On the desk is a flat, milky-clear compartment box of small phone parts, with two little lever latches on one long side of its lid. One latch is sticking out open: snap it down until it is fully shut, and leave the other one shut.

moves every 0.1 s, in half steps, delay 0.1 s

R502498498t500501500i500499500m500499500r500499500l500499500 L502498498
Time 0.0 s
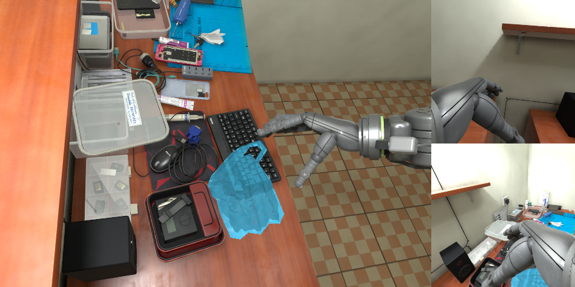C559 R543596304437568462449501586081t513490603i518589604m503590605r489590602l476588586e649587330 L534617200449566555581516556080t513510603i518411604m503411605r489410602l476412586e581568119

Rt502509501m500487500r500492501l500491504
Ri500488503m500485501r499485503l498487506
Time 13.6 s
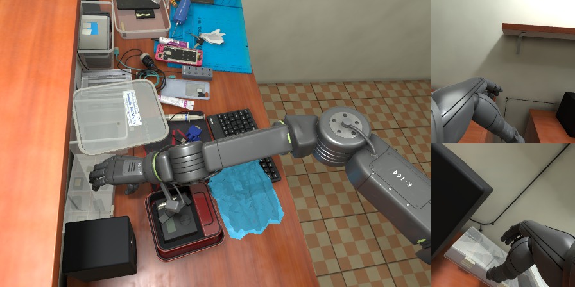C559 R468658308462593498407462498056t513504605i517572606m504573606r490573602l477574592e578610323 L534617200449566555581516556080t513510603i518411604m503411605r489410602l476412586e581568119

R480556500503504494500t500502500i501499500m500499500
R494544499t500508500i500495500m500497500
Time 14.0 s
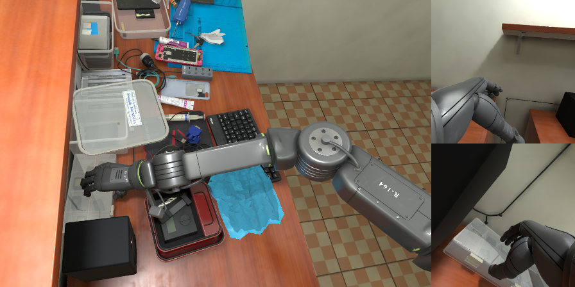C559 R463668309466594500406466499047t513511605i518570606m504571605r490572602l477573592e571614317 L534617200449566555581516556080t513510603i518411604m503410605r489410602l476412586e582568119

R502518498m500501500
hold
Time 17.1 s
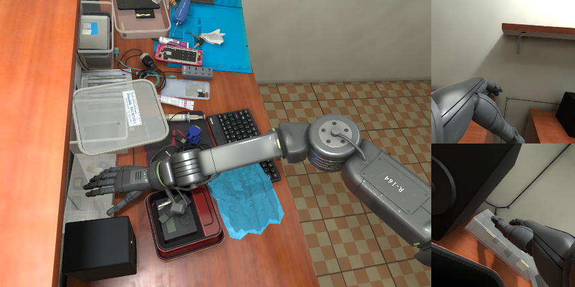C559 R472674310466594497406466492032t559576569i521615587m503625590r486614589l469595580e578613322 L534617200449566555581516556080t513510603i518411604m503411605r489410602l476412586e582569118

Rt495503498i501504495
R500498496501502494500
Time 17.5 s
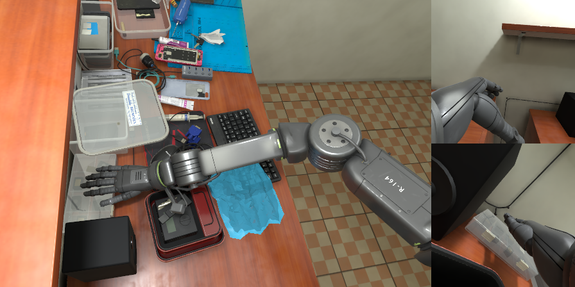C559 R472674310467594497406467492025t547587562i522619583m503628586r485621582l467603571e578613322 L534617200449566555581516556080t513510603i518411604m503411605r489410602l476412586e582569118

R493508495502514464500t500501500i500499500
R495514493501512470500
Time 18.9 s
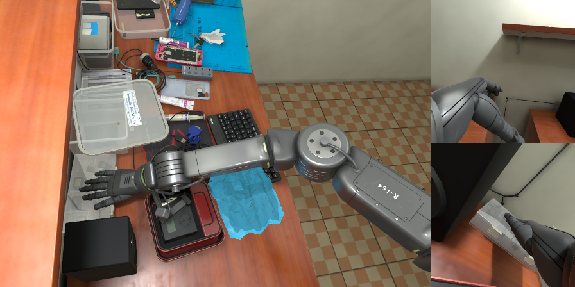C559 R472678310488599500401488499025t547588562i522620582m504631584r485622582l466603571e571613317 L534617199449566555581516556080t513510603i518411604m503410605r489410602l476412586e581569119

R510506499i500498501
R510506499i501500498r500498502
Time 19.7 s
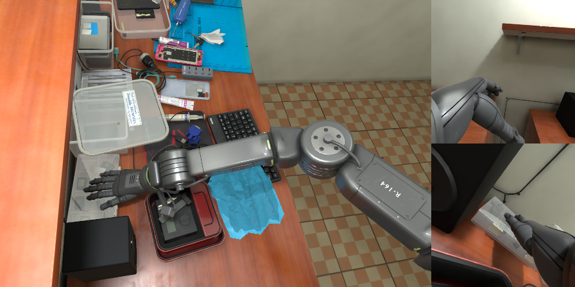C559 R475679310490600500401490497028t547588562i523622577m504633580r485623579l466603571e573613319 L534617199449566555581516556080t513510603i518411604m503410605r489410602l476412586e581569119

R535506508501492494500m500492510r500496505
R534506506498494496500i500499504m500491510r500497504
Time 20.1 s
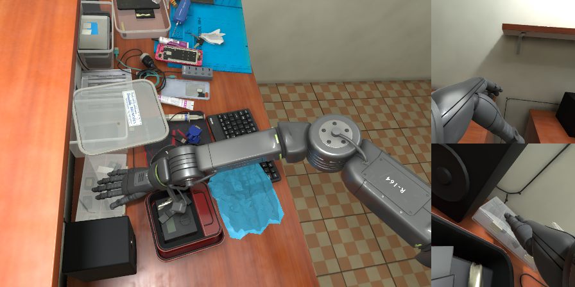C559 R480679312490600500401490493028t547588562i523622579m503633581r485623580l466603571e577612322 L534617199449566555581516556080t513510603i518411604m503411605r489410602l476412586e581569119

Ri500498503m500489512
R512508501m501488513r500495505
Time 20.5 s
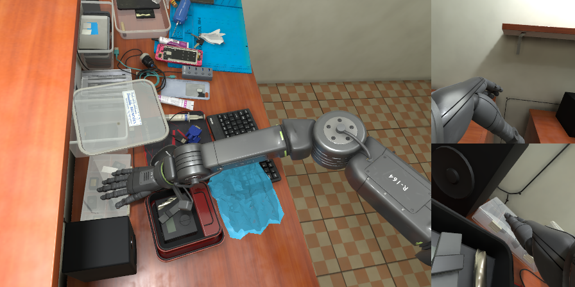C559 R482679312489599499401489491027t547588562i523622580m503632582r485623581l466603571e579612324 L534617199449566555581516556080t513510603i518411604m503410605r489410602l476412586e581569119

Rm500487513r500496505
Rr500495506
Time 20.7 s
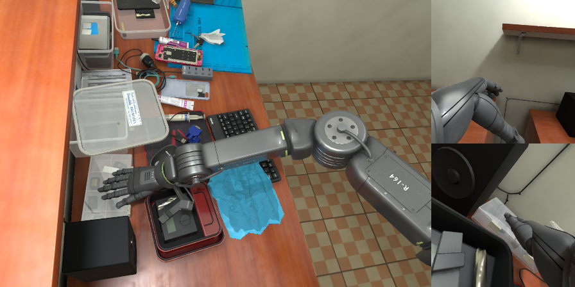C559 R482678312489599499401489491026t547588562i523621581m504631583r485622581l466603571e579612324 L534617199449566555581516556080t513510603i518411604m503411605r489410602l476412586e581569119

Ri499498503m501486513r500496505
R506500501m501486513
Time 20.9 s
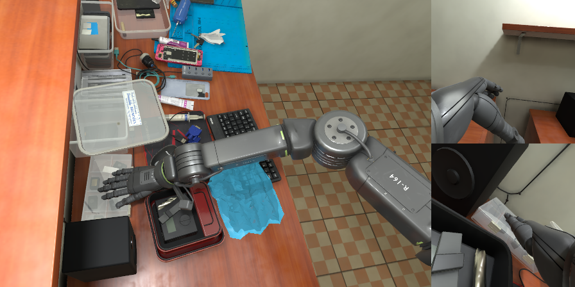C559 R482678312490599499401490491026t547588562i523621581m503631583r485622582l466603571e579612324 L534617199449566555581516556080t513510603i518411604m503411605r489410602l476412586e581569119

R506482501m501485514
R510454501500500498500i499496504
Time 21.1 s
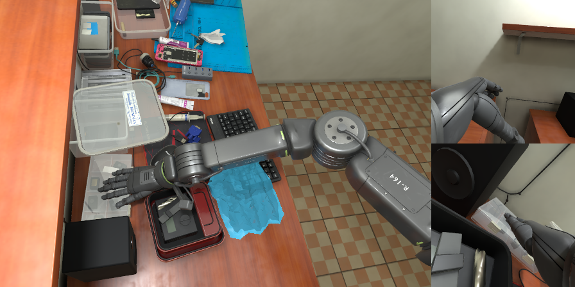C559 R482678312490599500401490491025t547588562i522621582m503630584r485621583l466603571e579611324 L534617199449566555581516556080t513510603i518411604m503411605r489410602l476412586e581569119

R516420500499500506500i500499500m500486512r500497503
R528394499498500516500i501501498m500489508r500502497
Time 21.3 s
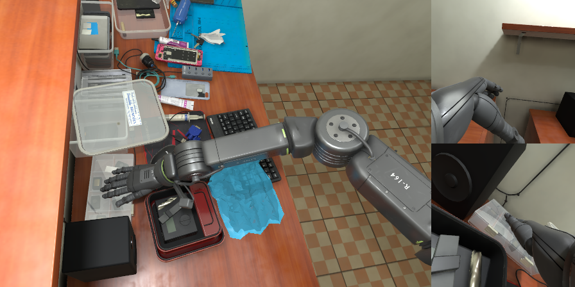C559 R483675313490600500401490491021t547588562i522618584m504623591r485618586l466603571e580610325 L534617200449566555581516556080t513510603i518411604m503410605r489410602l476412586e581569119

R546382501497500526500i501503496m500504497r500504496
R562390503497500530500m500511492
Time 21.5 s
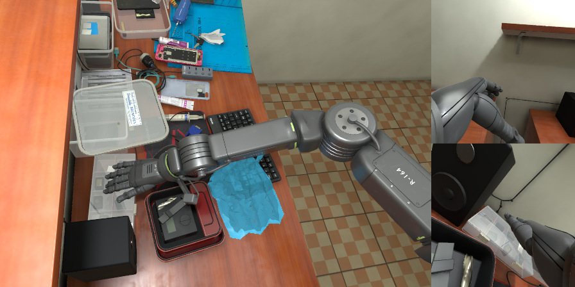C559 R484667313487599499401487491016t547588562i522618584m504614598r485618586l466603571e585608327 L534617200449566555581516556080t513510603i518411604m503410605r489410602l476412586e581569119

R578410505496500532500m500511491r500502498
R576436505497500526500m500508492r500501499
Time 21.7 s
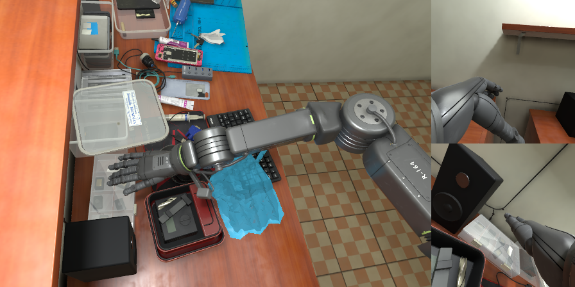C559 R489657313478597499403478491020t547588562i522620582m504620594r485622582l466603571e593605331 L534617199449566555581516556080t513510603i518411604m503410605r489410602l476412586e582569118

R560458501498500520500r500501498
R540478499499500512500
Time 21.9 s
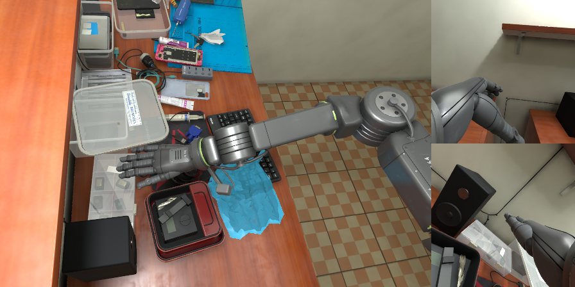C559 R495651314469595498405469491023t547588562i523620581m504626589r485621583l466603571e602602334 L534617200449566555581516556080t513510603i518411604m503410605r489410602l476412586e582569118

R520490498
Rr500501499
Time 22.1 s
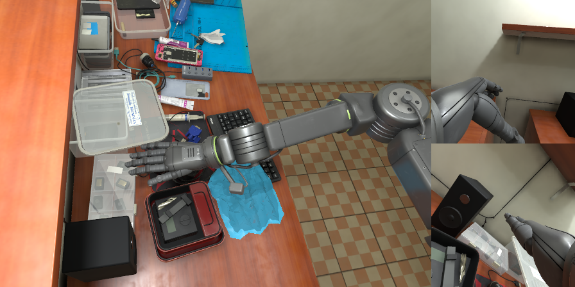C559 R499648314465594498407465492024t547588562i523620581m504628586r485621583l466603571e607601336 L534617200449566555581516556080t513510603i518411604m503411605r489410602l476412586e582569118

Rr500502498
Rr500501498
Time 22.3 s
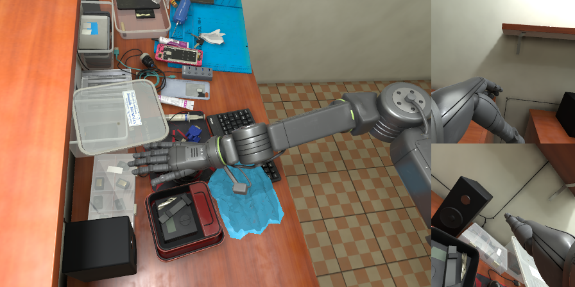C559 R499648314464593498407464492024t547588562i523620581m504628586r485621583l466603571e608601336 L534617200449566555581516556080t513510603i518411604m503411605r489410602l476412586e582569118

Rr500502498
Rr500500499
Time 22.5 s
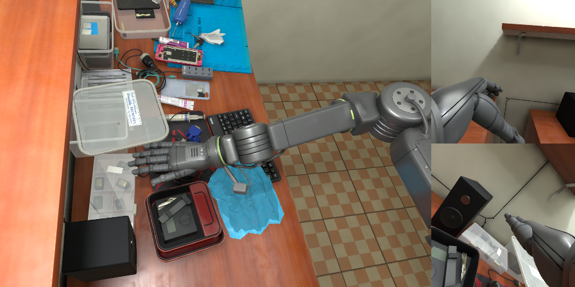C559 R499648314464593498407464492024t547588562i523620581m504628586r485622582l466603571e608601336 L534617200449566555581516556080t513510603i518411604m503411605r489410602l476412586e581569118

Rr500499500
Rr500499501
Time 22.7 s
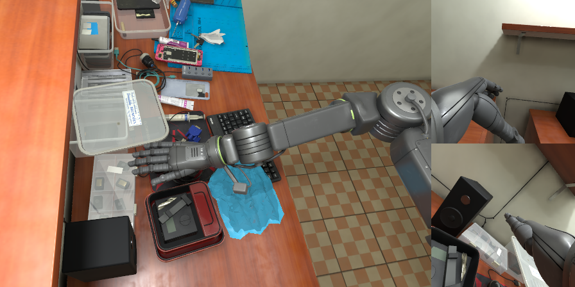C559 R500648314464593498407464492024t547588562i523620581m504628586r485623581l466603571e608601336 L534617200449566555581516556080t513510603i518411604m503411605r489410602l476412586e581569118

hold
hold
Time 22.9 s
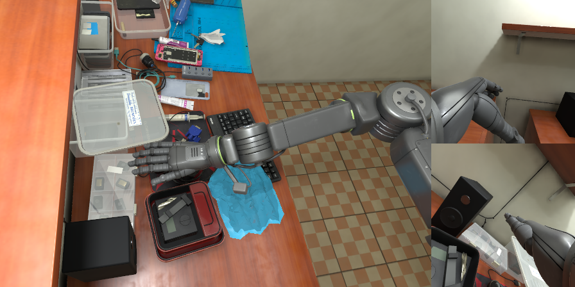C559 R500648314464593498407464492024t547588562i523620581m504628586r485621582l466603571e608601336 L534617200449566555581516556080t513510603i518411604m503410605r489410602l476412586e581569118

hold
hold
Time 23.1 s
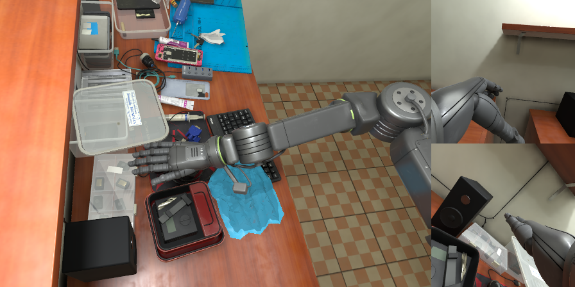C559 R500648314464593498407464492024t547588562i523620581m504628586r485622582l466603571e608601336 L534617200449566555581516556080t513510603i518411604m503411605r489410602l476412586e581569118

hold
hold
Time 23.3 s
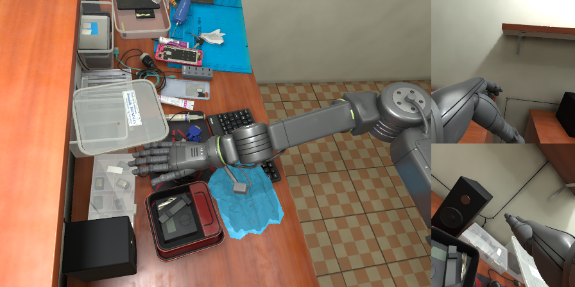C559 R500648314464593498407464492024t547588562i523620581m504628586r485622582l466603571e608601336 L534617200449566555581516556080t513510603i518411604m503411605r489410602l476412586e582569118

hold
hold
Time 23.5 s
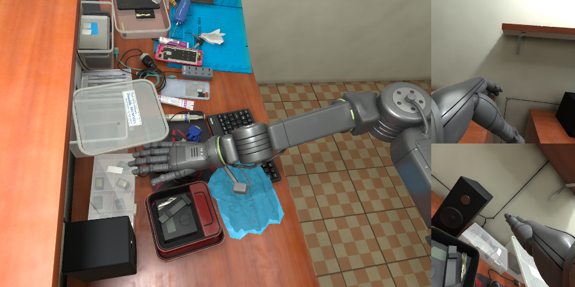C559 R500648314464593498407464492024t547588562i523620581m504628586r485622582l466603571e608601336 L534617200449566555581516556080t513510603i518411604m503411605r489410602l476412586e582569118

done
